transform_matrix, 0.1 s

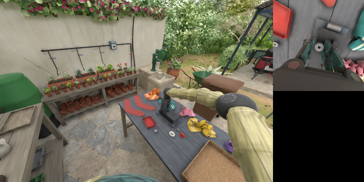R 838 251 105, 0 0 -100, 95 -30 0, 31. Base. Camera 121 56 810, 65 51 -56, 62 -78 0
matrix: 0.302 0.953 0.002 0.838 0.953 -0.302 -0.002 0.251 -0.001 0.002 -1.000 0.105; gripper: 0.031
base: 0.000 0.000 0.000

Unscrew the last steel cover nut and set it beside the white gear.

matrix: 0.301 0.954 0.000 0.840 0.954 -0.301 0.000 0.250 0.000 0.000 -1.000 0.106
